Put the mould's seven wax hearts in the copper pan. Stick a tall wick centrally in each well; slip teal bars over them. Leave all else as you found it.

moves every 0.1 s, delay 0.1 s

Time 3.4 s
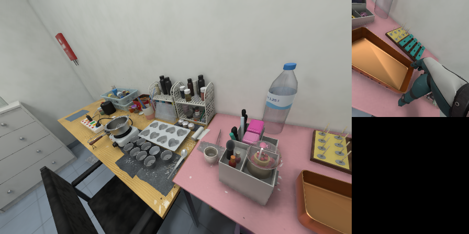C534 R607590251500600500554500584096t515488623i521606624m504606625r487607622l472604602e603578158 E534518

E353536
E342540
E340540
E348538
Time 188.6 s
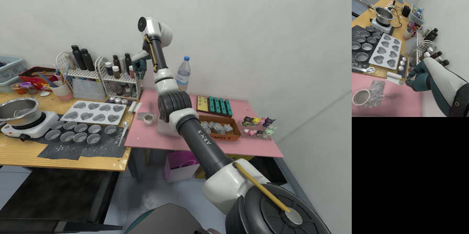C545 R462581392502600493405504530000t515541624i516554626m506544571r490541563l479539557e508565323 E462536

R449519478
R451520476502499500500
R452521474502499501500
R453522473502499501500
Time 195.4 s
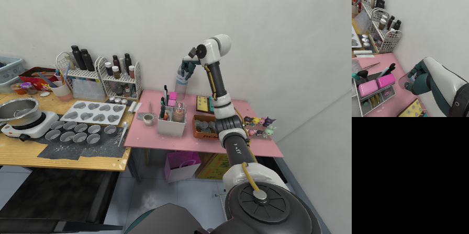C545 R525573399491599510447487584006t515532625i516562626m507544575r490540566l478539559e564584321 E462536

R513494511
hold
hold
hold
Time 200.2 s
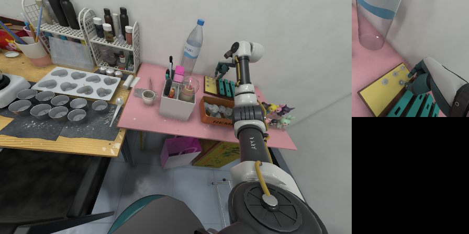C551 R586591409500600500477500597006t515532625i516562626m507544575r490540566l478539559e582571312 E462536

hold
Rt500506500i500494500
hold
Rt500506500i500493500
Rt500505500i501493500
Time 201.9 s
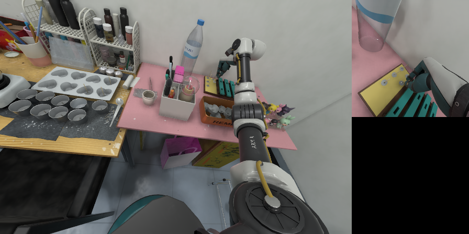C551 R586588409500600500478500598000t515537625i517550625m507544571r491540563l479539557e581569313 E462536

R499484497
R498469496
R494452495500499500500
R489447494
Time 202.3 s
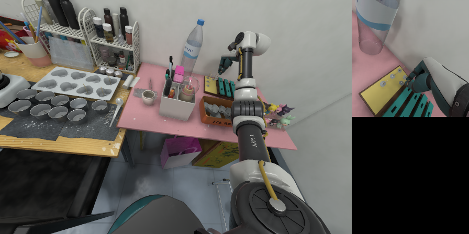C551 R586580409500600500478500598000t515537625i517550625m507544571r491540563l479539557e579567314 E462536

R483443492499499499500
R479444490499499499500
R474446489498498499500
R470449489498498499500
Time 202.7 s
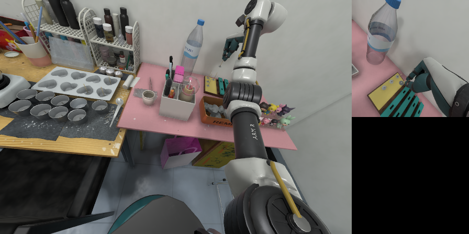C551 R579559406500600499476501597000t515537625i517550625m507544571r491540563l479539557e567555321 E462536

R464452488498497499500
R461455487498497499500
R458460487498496499500
R454464487499496499500
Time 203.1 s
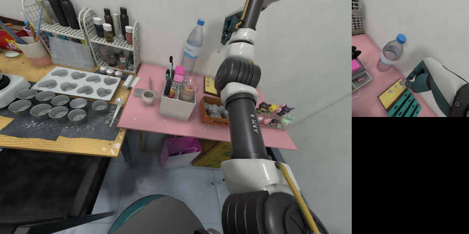C551 R565540402502600496473505596000t515537625i517550625m507544571r491540563l479539557e554541323 E462536

R450469488499496499500
R448475489499496500500
R445481489499495500500
R443486490499495500500
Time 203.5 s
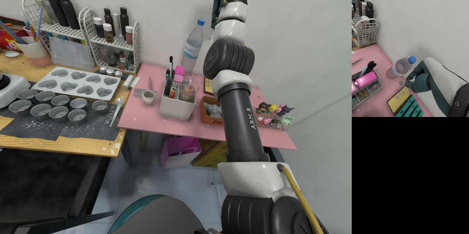C551 R545529398503600494467506594000t515537625i517550625m507544571r491540563l479539557e541532322 E462536

R442492491499494500500
R442497492500494501500
R443503492500494501500
R442506492500494501500
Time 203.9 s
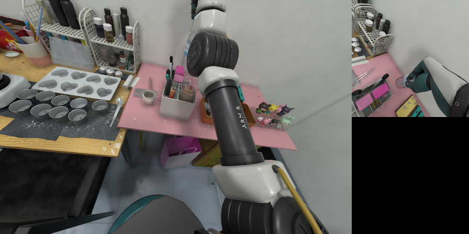C551 R522527396503600494459507591000t515537625i517550625m507544571r491540563l479539557e529530321 E462536

R443509492500495500500
R443511492501495501500
R444515492501495501500
R446517491501494501500
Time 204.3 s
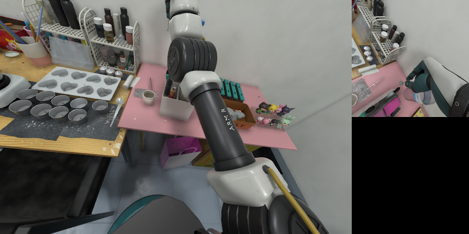C551 R498531393503600494453506588000t515537625i517550625m507544571r491540563l479539557e517534318 E462536

R446519490501494501500
R447520489501494501500
R448522488501495501500
R449523487501495501500
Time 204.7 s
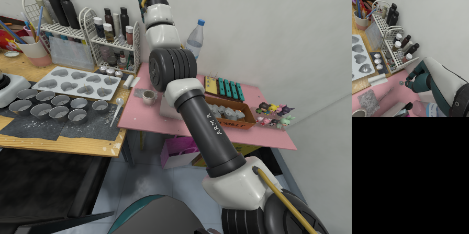C551 R477540390503600496446505584000t515537625i517550625m507544571r491540563l479539557e507540315 E462536

R449524486502495501500
R450526485502495501500
R451527483501495501500
R452528483501496501500
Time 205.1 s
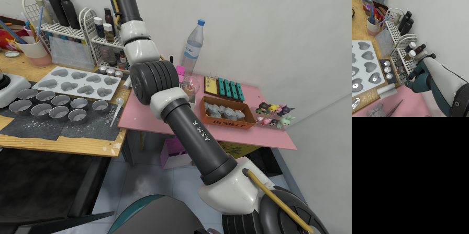C551 R456551385502600498440503580000t515537625i517550625m507544571r491540563l479539557e497547310 E462536

R454531482501496501500
R456533482501496501500
R459535483501496500500
R461538483501496501500
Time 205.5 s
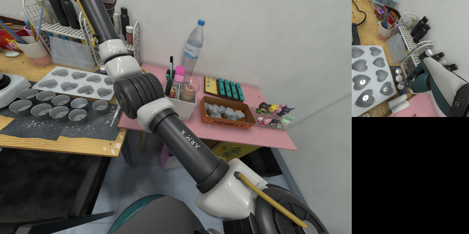C551 R436566378501600499435502576000t515537625i517550625m507544571r491540563l479539557e488555301 E462536

R466542484501497501500
R472544486501498501500
R481541490501498500500
R490533494
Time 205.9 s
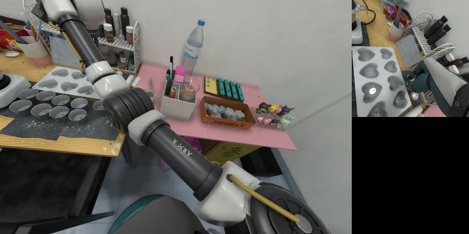C551 R425582373500600500432500574000t515537625i517550625m507544571r491540563l479539557e485562297 E462536

R497518497
hold
hold
hold
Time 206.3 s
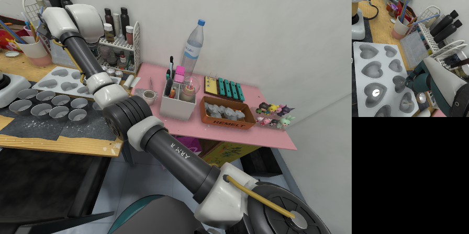C551 R423589373500600500432500573000t515537625i517550625m507544571r491540563l479539557e484567295 E462536

hold
hold
hold
R501498499
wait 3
R499507500
R499515502499500500500
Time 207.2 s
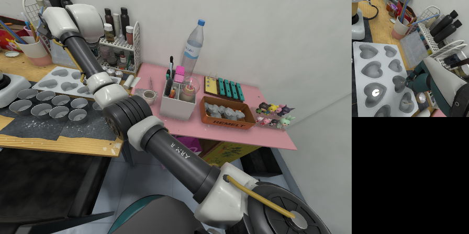C551 R423589373500600500432500573000t515537625i517550625m507544571r491540563l479539557e484567295 E462536

R499521502
R500519500
R500516498
R501511498
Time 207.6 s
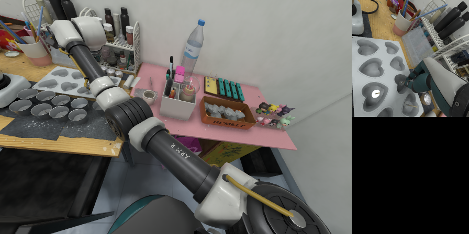C551 R423597374501600499432501573000t515537625i517550625m507544571r491540563l479539557e485568295 E462536

R501504498
R501501498
hold
hold
R501499498
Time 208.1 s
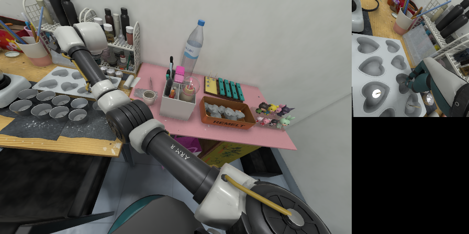C551 R423599374500600499432501573000t515537625i517550625m507544571r491540563l479539557e485570295 E462536

R501498498
hold
R500498498
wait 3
R501497499t501503499
Rt500499500
Rt500498500i500502501
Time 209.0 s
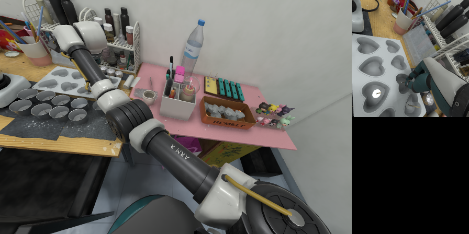C551 R423599374500600499432501573000t515536625i517550625m507544571r491540563l479539557e485570295 E462536

R500496498t500497500i499505502
R500491498t500492499i498515501m500500501r500500501l500500501
R500485498i498515501m500500502r500500502l500500502
R500480498t500498500i499508500m500500503
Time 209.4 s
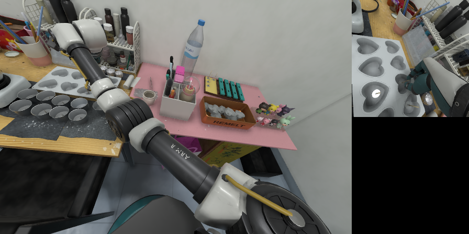C551 R423597374500600499432501573006t515530624i516558626m507544571r491540564l479539557e485569295 E462536

R501477498t500503500l500500502
R505470499i500498499r500500501
R510461501
R518452505500499500500
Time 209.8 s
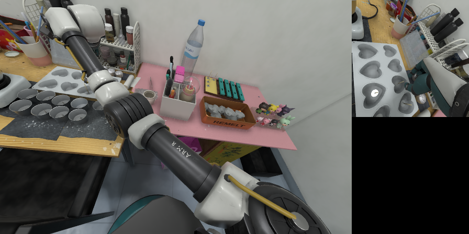C551 R424587374500600499432501573007t515531624i515562626m507544574r491540565l479539559e485565296 E462536

R525449507
R531451508500499501500
R536452509500498501500
R539457510
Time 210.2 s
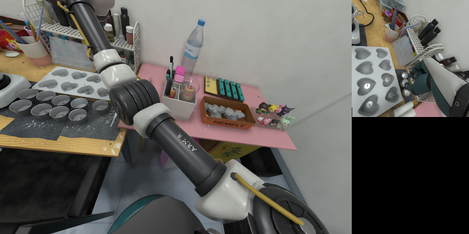C551 R434568378499600499431500572006t515532624i515561625m507544574r491540566l479539559e487557301 E462536

R542458511501498500500
R544460511501499501500
R545463510501499501500
R547464510
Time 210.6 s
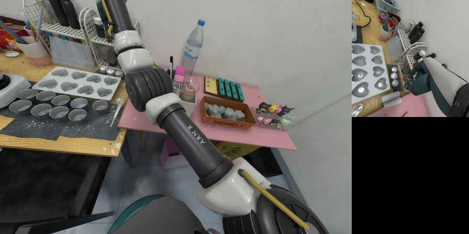C551 R451552383498600500429499571006t515532624i515561625m507544574r491540566l479539559e495551307 E462536

R548466510501499500500
R549467510501499500500
R549470509501498500500
R550471509502499501500
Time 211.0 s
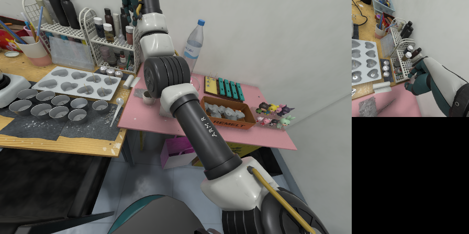C551 R470539387498600501428498570006t515532624i515561625m507544574r491540566l479539559e504544314 E462536

R552472509
R553474509502500500500
R553476508503499500500
R555479507503499500500
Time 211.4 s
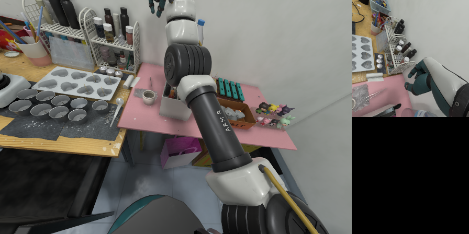C551 R491529392497600504427495569006t515532624i515561625m507544574r491540566l479539559e515537318 E462536

R556482507503499500500
R556486506
R557490506502499499500
R557495506502499499500
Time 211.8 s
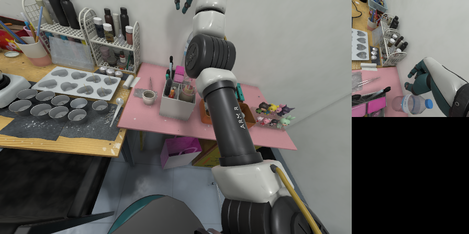C551 R514523395497600507427493568006t515532624i515561625m507544574r491540566l479539559e528531321 E462536

R557500505502498500500
R556508505501498500500
R555515504500497499500
R551523503500497499500
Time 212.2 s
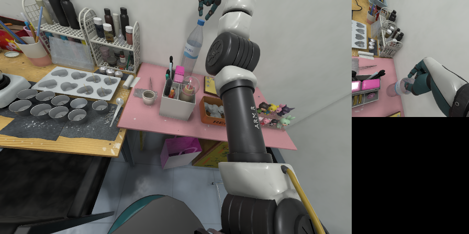C551 R537525398497600509425492565006t515532624i515561625m507544574r491540566l479539559e541528322 E462536

R547529502499496499500
R544536501498496498500
R540540501498495499500
R536544500498496499500
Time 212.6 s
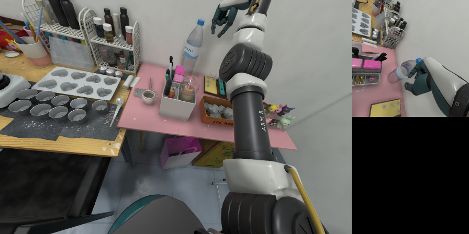C551 R556538400498600507421495561006t515532624i515561625m507544574r491540566l479539559e553532322 E462536

R532547499497496499500
R528550498497496499500
R524552498497495499500
R519553498498496499500
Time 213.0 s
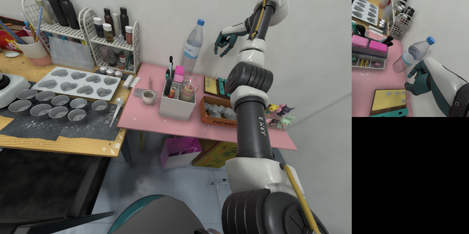C551 R569558401499600502417498556006t515532624i515561625m507544574r491540566l479539559e563541322 E462536

R514553498498497499500
R510546497
R505535497
R501519496
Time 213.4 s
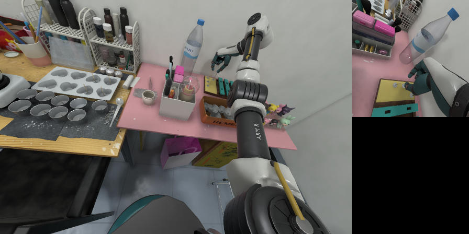C551 R575578401500600500415500553006t515532624i515561625m507544574r491540566l479539559e570553320 E462536

hold
hold
hold
hold
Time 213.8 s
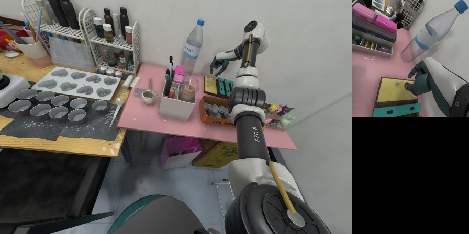C551 R575582401500600500415500553006t515532624i515561625m507544574r491540566l479539559e573558319 E462536

R499498497500499500500
R499499497
R498505496
R498512495
R499515495
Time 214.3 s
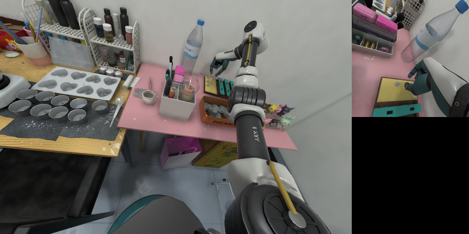C551 R575583401500600500415500553006t515532624i515561625m507544574r491540566l479539559e573558319 E462536

R500513496
R500512496
R499510497
R499507497
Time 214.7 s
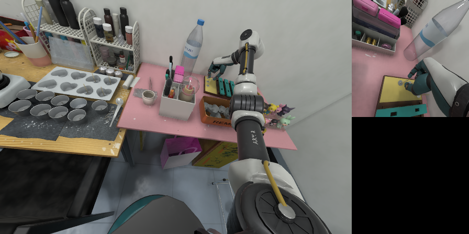C551 R575589400500600500415500553006t515532624i515561625m507544574r491540566l479539559e576563317 E462536

hold
hold
hold
hold
hold
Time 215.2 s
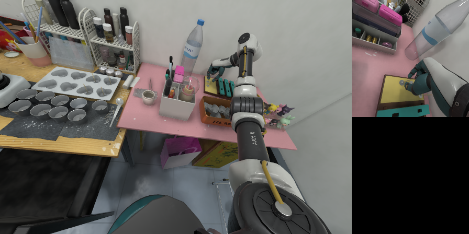C551 R575591400500600500415500553006t515532624i515561625m507544574r491540566l479539559e577564316 E462536

R499498496
R498498496
hold
hold
hold
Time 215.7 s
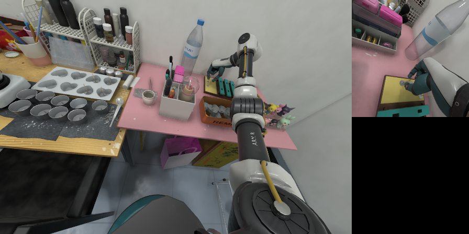C551 R574591400500600500415500553006t515532624i515561625m507544574r491540566l479539559e577565316 E462536

R500498497
R501498498
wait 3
Rt500504500i500496500
hold
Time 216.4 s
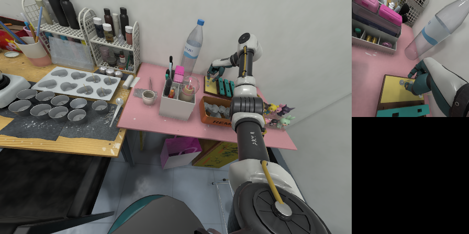C551 R575591400500600500415500553006t515532624i515561625m507544574r491540566l479539559e577564316 E462536

Rt500504500i500495500
Rt500504500i500495500
Rt500504500i501495500
Rt500504500i501495500
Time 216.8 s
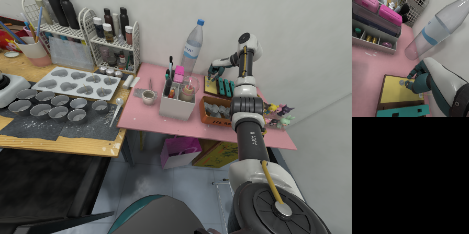C551 R575591400500600500415500553000t515536624i516556626m507544574r491540566l479539559e577564316 E462536

Rt500505500i500496500
R499496497t500503499i500497499
R500494497m500500498r499501498l500500498
R499491497m500500497
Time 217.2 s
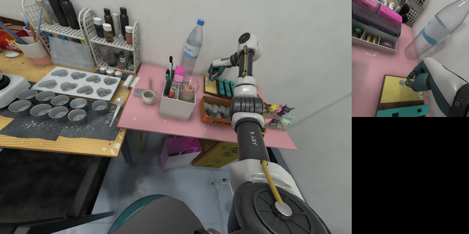C551 R575591400500600500415500553000t515539625i516553626m507544574r491540566l479539559e577564316 E462536

R499490497r500501498
R499492497t501502499l501500499
hold
hold
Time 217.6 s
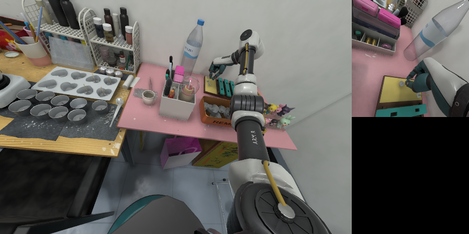C551 R575588400500600500415500553000t515539624i516553626m507544571r490541563l479539557e576563317 E462536

hold
hold
R499486497
R498472497
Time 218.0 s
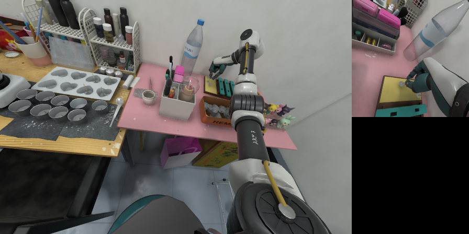C551 R575588400500600500415500553000t515539624i516553626m507544571r490541563l479539557e576563317 E462536

R494456497501501500500
R490448497
R485442497502502500500
R481442496503503500500
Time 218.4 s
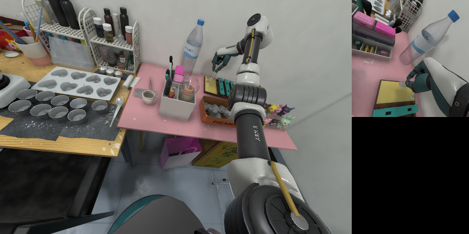C551 R573574400500600500415500553000t515539624i516553626m507544571r490541563l479539557e570554320 E462536

R478444496503504499500
R475446496503503500500
R470446496504504500500
R467450495504504500500
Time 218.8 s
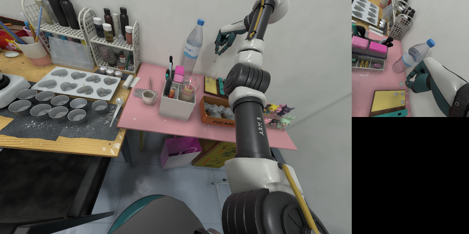C551 R564551400500600504418498557000t515539624i516553626m507544571r490541563l479539557e561541322 E462536

R464453495504505500500
R461454495504505500500
R458458494504505499500
R455461493505505500500
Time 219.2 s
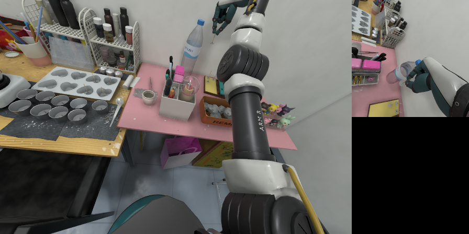C551 R551532400501600510422494562000t515539624i516553626m507544571r490541563l479539557e550532322 E462536

R451466492505506500500
R450471491505506500500
R447478490505505500500
R448484489504504500500
